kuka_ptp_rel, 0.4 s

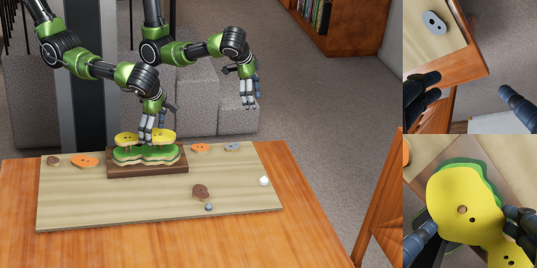R joints -42 32 67 40 -107 85, 449 199 120, -1 -1 -100, 84 -55 0, 78, tips 0 -48 145, 12 47 147, -12 47 147. L joints 39 1 117 -44 -110 -82, 351 543 165, 20 24 -95, -86 51 -5, 71, tips 0 45 145, 12 -43 147, -12 -43 147. Torso joints 645. Camera 1977 28 1096, -83 17 -54, 18 98 4

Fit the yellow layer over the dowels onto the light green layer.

R: PTP_REL {A1 -0.04, A2 -0.01, A3 -1.48, A4 -0.27, A5 1.16, A6 -0.97}
R: GRIP(62.8)
L: GRIP(70.9)
